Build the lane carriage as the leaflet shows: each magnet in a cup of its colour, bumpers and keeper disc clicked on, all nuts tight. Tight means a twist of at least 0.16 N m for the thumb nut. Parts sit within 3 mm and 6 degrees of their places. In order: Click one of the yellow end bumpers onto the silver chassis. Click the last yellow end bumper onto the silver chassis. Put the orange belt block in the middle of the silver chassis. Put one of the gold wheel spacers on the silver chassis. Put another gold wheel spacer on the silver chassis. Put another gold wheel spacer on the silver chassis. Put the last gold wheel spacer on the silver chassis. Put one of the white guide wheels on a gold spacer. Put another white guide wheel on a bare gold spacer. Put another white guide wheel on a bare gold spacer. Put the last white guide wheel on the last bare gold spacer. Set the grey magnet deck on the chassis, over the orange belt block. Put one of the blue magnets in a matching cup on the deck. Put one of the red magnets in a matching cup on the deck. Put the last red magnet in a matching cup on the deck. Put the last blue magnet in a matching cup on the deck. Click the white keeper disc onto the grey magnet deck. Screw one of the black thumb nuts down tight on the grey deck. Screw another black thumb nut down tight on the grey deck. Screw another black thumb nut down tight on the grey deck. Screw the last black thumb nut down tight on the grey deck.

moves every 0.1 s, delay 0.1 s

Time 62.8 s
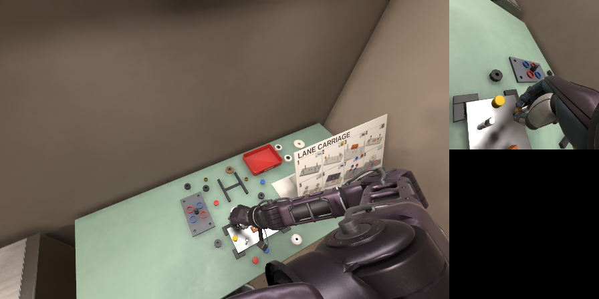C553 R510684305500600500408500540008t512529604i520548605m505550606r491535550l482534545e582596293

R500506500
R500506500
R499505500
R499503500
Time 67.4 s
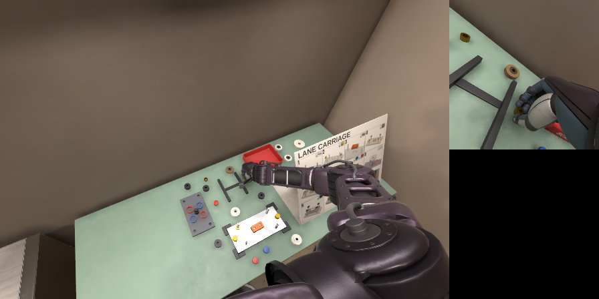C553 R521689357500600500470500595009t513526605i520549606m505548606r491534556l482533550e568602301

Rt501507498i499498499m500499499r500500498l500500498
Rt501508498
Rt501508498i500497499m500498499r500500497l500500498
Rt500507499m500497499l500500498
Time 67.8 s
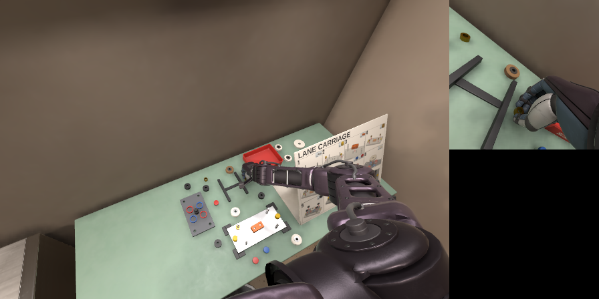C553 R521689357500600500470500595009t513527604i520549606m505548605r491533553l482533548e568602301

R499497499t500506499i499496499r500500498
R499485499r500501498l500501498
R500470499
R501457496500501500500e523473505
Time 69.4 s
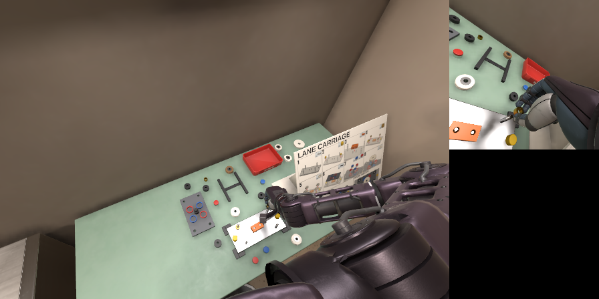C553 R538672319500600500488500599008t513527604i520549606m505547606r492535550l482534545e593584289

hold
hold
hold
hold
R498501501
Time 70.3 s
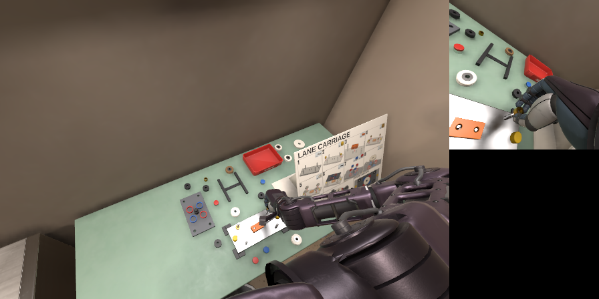C553 R538675319500600500488500599008t513527604i520549606m505547606r492535550l482534545e592587289

R499505500
R499506500
R499506500
R499505500
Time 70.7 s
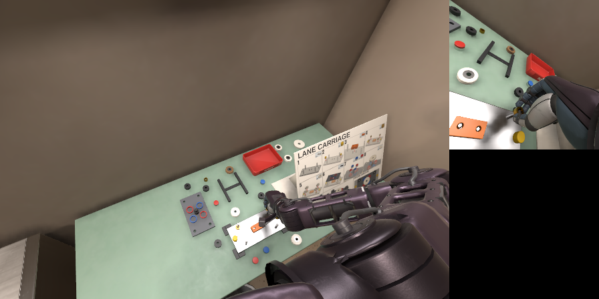C553 R538678319500600500488500599008t513527604i520549606m505547606r492535550l482534545e591589289

R499505500
R499506499
R499506499
R499505500
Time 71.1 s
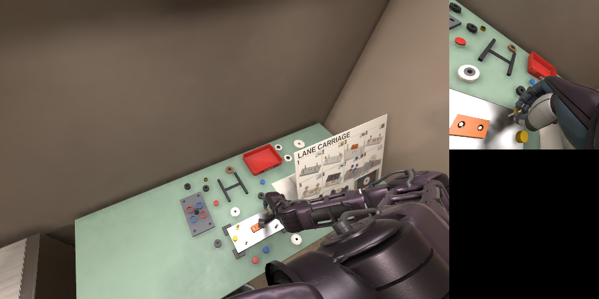C553 R538680319500600500488500599008t513527604i520549606m505547606r492535550l482534545e590590288

R499505500
R499506500
R499506500
R499505500
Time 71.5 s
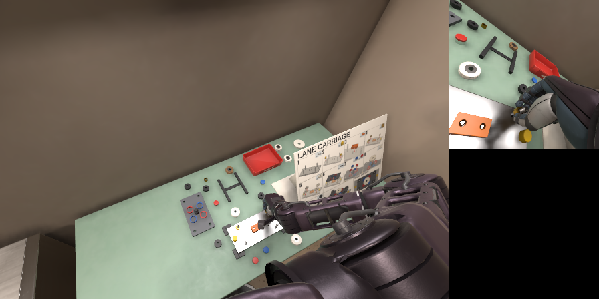C553 R538683319500600500488500599008t513527604i520549606m505547605r492535550l482534545e589592288

R499505500
R499506500
R499506499
R499506499
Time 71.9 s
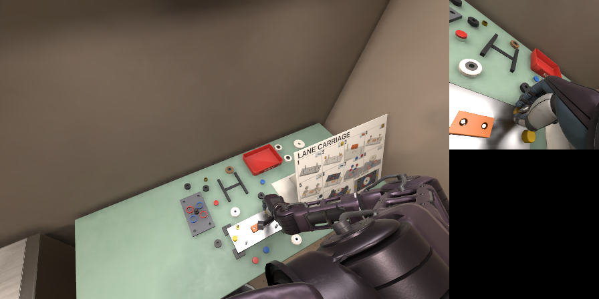C553 R538685319500600500488500599008t513527604i520549606m505547605r492535550l482534545e588594288

R499505500
R499503500
hold
hold
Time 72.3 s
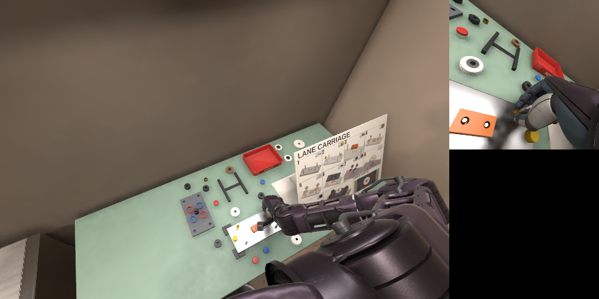C553 R538686319500600500488500599008t513527604i520549606m505547605r492535550l482534545e588595287

Rt500503499i500498499m500499499
R499500500500499500500t500499500i500499500m500499500
Rt500498500i500502500m500502500
R500499500t500496500i500505500m500505500
R500497500t500491500i500513500m500513500r500500501l500500501
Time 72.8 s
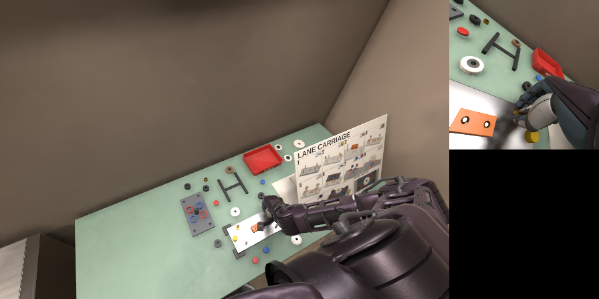C553 R538686319500600500487500599011t512525604i520549606m505548606r492535550l482534545e588595287

R499494499t500493500i500510500r500500502
R499485499t500497500m500507500l500500501
R499474500i500501500r500500502l500500501
R495461503500499500500l500500501
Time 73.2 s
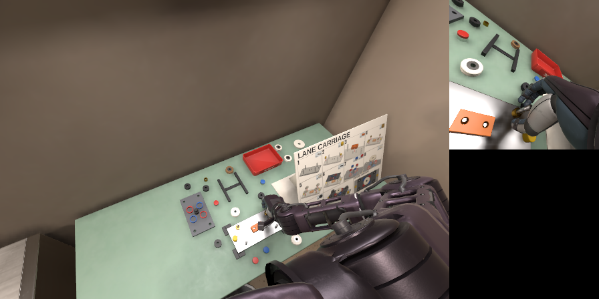C553 R538684319500600500487500599029t512518604i520560606m505560606r492535552l482534546e589593288

R489454506500496499500r500500502l500500501
R475463514500491500500m500499500l500500501
R462477522500488500500l500500501
R454490528500487500500r500499501l500500501
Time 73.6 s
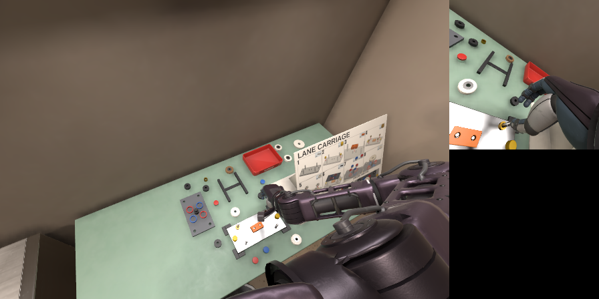C553 R532667323500600500479500598029t512519604i520560606m505560605r492535554l481534548e591585292

R451496530500487500500e474516521
R450499530500486500500
R451499530500486500500r500499501l501499502
R451499529500487500500
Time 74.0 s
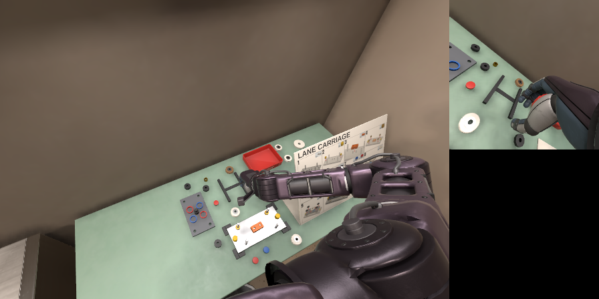C553 R515665333500600500464500593029t512519604i520560606m505559605r492534555l481534548e582590298

R451499529500487500500r500500501l501499501
R452501529500487500500
R453504528500487500500
R456514526501487501500e456506518
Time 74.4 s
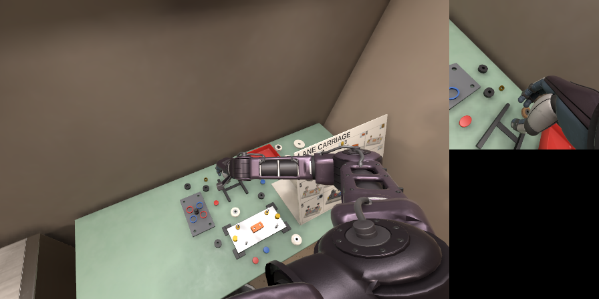C553 R493666346501600499445501584029t512519604i520560606m505559605r492534556l482533550e563596308

R461525523501487501500
R473535516501488500500
R484539509500489500500
R493535503500492500500
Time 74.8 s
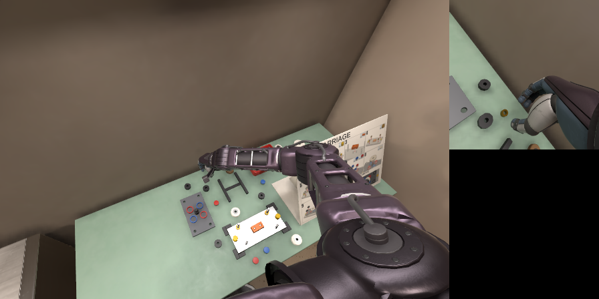C553 R480675354500600500433500574028t512519604i520560606m505559605r492534556l482533550e549598312

R498528500501496500500
R500521499
R501515498
R500508498
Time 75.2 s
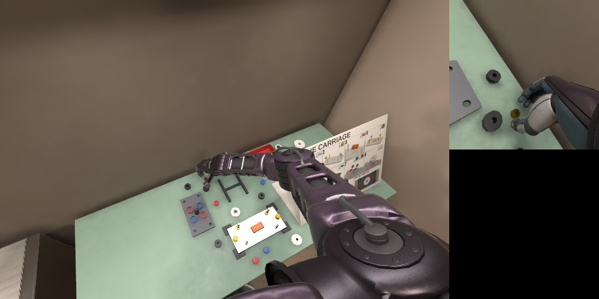C553 R478687356500600500427500568028t512519604i520560606m505559605r492534556l482533550e540602311

R500503499
hold
hold
R500499499
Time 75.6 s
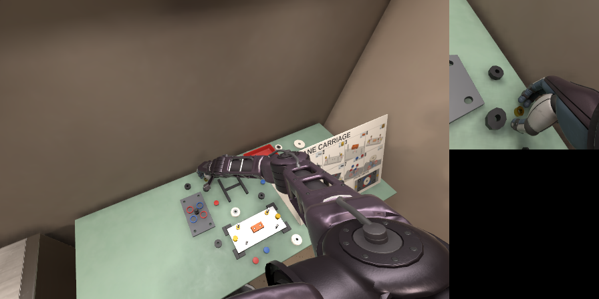C553 R478689355500600500427500569028t512519604i520560606m505559605r492534556l482533550e538604310

Rt500505500i500494500m500495500
R500500499500499500500
Rt500505500i500493500m500494500
Rt500504500i500493500m500494500
Rt500504500i500493500m500494500
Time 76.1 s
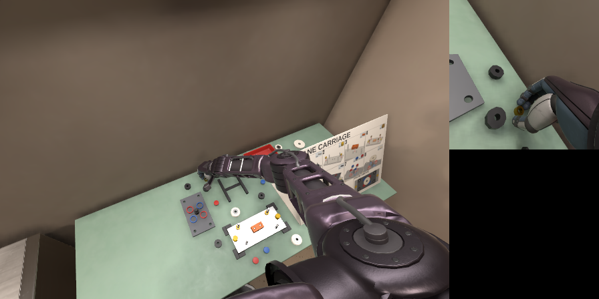C553 R478689356500600500427500568015t512524605i520552606m505552606r492534556l482533550e538603310

Rt500504500i500493500m500494500
Rt500505500i500493500m500494500
Rt501500500i500498499m500494500
Rt501505499i499495498m500498499
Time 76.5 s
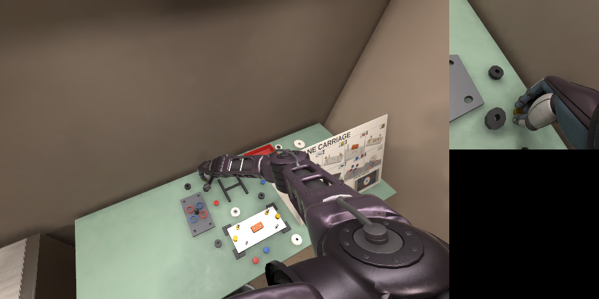C553 R478689356500600500427500568009t512525605i521547607m505546606r492534556l482533550e538603310

Rt501509497i498494497m500498497r500500498l500500498
Ri499496498m500499498
Ri499497498r500500497l500500498
Rl500500498
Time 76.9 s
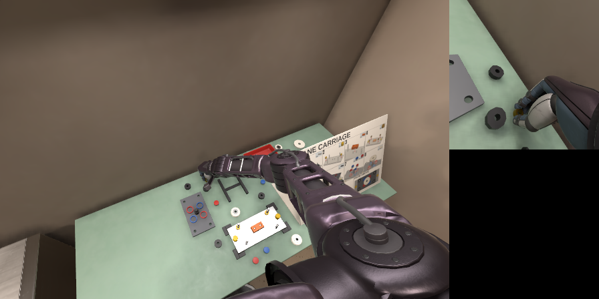C553 R478689356500600500427500568008t511525605i520545606m505546605r492534554l482533548e538603310

hold
R499491499t503509498i499497498r500500498l500501498
R500476498
R504460496
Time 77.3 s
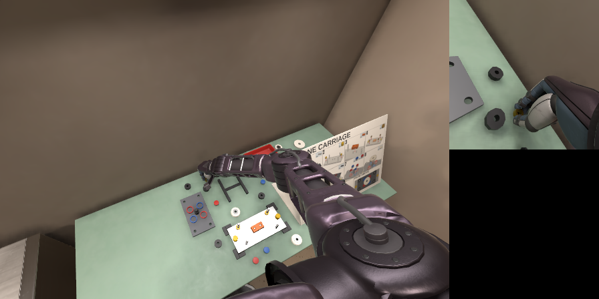C553 R478687355500600500427500568008t511525605i520545606m505546605r492534552l482534546e539603310

R509450492r500501499
R519452484e545475504
R530463475e549477497
R540478468
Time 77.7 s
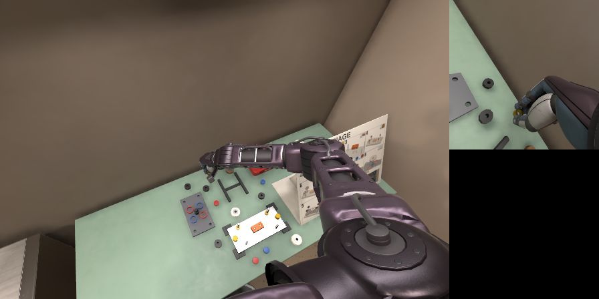C553 R484669351500600501427500568008t511525605i520545606m505546605r492534550l482534545e554595313

R545491463
R547498462
R547500462
R546500462
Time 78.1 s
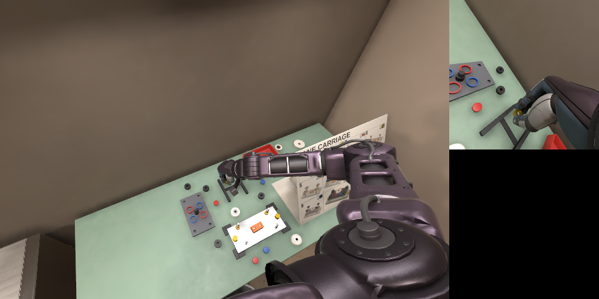C553 R502665338500600501427500568008t511525605i520545606m505546605r492534550l482534545e573590306

R547500462
R547500463
R547501463
R546501463
